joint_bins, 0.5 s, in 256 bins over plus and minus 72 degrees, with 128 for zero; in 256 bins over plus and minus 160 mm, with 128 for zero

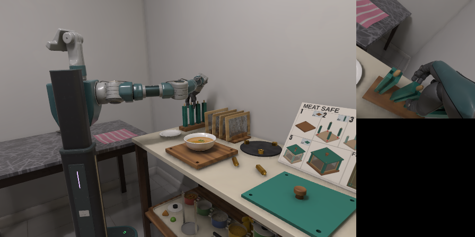R joints 69 84 -61 57 115 -77 -60, 465 -612 165, -1 0 -100, 87 49 0, 42, tips 15 18 124, 23 75 125, 6 75 125, -10 40 66, -21 39 60. Torso joints 643. Base. Camera -1123 -421 476, 97 -6 -24, -7 -100 -5

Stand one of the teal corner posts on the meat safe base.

128 128 128 128 128 128 128 96 128 131 128 128 125 128 128 126 128 128 128 128 128 128 128 128 128 128 128
